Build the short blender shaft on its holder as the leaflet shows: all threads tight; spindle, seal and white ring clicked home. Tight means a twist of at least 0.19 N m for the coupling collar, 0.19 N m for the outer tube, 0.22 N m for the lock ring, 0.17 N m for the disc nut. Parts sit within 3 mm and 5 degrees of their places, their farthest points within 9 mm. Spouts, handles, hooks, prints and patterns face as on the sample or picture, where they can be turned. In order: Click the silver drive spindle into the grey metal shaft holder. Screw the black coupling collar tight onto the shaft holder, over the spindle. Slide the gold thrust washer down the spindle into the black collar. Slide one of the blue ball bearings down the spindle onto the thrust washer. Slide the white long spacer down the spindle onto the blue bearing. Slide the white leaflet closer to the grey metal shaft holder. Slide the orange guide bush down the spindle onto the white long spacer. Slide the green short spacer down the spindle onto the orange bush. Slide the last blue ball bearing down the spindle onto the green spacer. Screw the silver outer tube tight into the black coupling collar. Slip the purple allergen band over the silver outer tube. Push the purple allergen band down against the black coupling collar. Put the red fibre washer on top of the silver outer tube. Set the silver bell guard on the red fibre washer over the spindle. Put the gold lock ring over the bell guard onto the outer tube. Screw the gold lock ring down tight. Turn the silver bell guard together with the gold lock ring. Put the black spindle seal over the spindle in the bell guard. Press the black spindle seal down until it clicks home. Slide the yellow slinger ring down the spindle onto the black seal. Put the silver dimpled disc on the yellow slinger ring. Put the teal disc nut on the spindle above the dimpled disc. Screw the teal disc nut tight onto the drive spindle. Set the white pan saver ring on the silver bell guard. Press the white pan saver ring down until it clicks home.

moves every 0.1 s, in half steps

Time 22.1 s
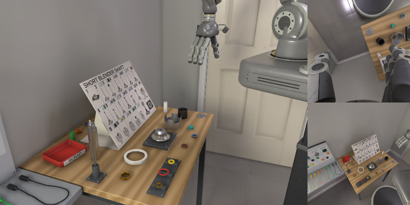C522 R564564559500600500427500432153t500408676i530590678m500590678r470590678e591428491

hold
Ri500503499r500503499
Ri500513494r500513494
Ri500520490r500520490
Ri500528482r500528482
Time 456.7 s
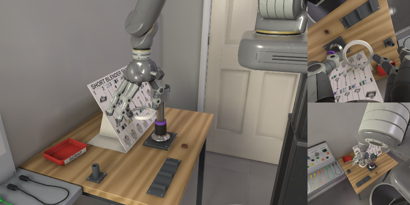C522 R487581448497600499420497441084t500443676i530608669m500550678r470608669e533442400

R524402526
R530412544502504500500
R534426563502506500500
R539450579
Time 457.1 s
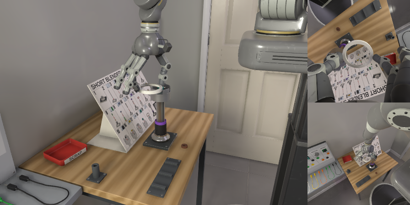C522 R494563459497600499418497444084t500443676i530608669m500550678r470608669e544428405

R542472591500504498500
R540496589
R537514575
R524522550
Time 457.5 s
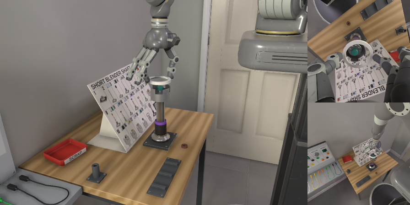C522 R502563477497600498417497445084t500443676i530608669m500550678r470608669e540425415

R512522523
R505514508
hold
hold
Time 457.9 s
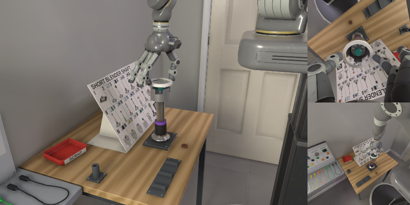C522 R503566478498600499417497445084t500443676i530608669m500550678r470608669e536427417

hold
R498506500500502500500
R496512498
R498514500500502500500
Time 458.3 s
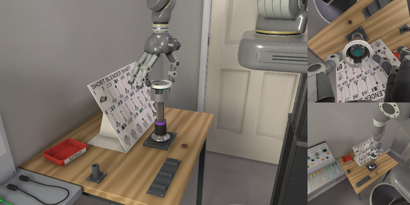C522 R502568478498600499416497446084t500443676i530608669m500550678r470608669e535428417

R500514500
R502512500
R500510500
hold
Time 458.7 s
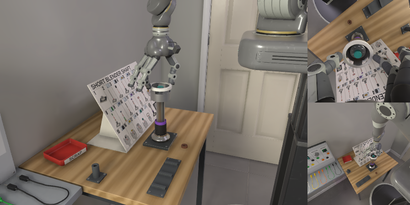C522 R502570478498600499416497446084t500443676i530608669m500550678r470608669e533429418

hold
hold
Rt500503500m500496500
Rt500501500m500499500
